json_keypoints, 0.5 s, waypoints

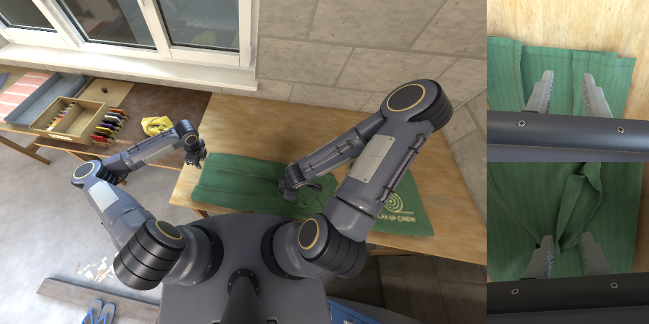R 293 -208 839, 10 -8 -99, -97 22 -12, 33. L 440 181 863, 0 0 -100, 97 -22 0, 33. Base. Head -2 61. Camera 39 -3 1583, 48 -2 -88, -4 -100 0
{"right": {"points": [281.4, -197.7, 957.8, 319.0, -213.7, 841.9, 267.6, -201.7, 835.7]}, "left": {"points": [440.7, 180.5, 983.0, 466.4, 174.6, 862.9, 414.4, 186.6, 863.1]}, "base": [0.0, 0.0, 0.000], "head": [-0.042, 1.064]}

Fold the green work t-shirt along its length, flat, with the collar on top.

{"right": {"points": [268.5, -263.2, 970.9, 294.3, -269.7, 850.9, 242.6, -257.3, 850.9]}, "left": {"points": [440.7, 180.5, 983.0, 466.4, 174.6, 863.0, 414.4, 186.6, 863.1]}, "base": [-0.1, -0.1, 0.000], "head": [-0.044, 1.063]}
